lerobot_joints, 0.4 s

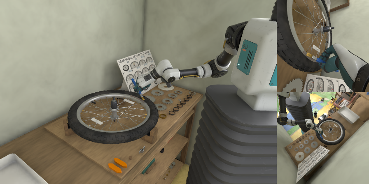R joints -18 45 115 17 -46 -15, 416 -432 936, 29 -49 -82, 86 51 0, 8, tips 15 35 124, 23 58 125, 6 59 125, -10 43 56, -22 42 51. Torso joints 444. Base. Camera 484 656 1477, -5 -89 -45, -100 4 4
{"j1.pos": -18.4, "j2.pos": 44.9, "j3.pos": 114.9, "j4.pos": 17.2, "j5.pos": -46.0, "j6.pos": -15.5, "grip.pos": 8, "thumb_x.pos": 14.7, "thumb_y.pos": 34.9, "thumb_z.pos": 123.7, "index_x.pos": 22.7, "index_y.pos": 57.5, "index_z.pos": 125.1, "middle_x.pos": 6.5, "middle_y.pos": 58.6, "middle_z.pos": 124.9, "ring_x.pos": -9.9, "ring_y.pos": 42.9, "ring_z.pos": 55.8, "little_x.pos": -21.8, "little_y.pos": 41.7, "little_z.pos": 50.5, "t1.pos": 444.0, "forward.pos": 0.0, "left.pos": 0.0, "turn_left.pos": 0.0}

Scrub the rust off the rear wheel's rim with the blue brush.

{"j1.pos": -16.8, "j2.pos": 26.5, "j3.pos": 119.7, "j4.pos": -3.3, "j5.pos": -59.6, "j6.pos": -10.1, "grip.pos": 0, "thumb_x.pos": 19.5, "thumb_y.pos": 61.2, "thumb_z.pos": 112.6, "index_x.pos": 20.4, "index_y.pos": 41.9, "index_z.pos": 118.9, "middle_x.pos": 6.2, "middle_y.pos": 47.8, "middle_z.pos": 119.8, "ring_x.pos": -10.0, "ring_y.pos": 43.1, "ring_z.pos": 55.5, "little_x.pos": -21.0, "little_y.pos": 40.9, "little_z.pos": 51.1, "t1.pos": 444.0, "forward.pos": -0.2, "left.pos": -0.1, "turn_left.pos": 0.0}
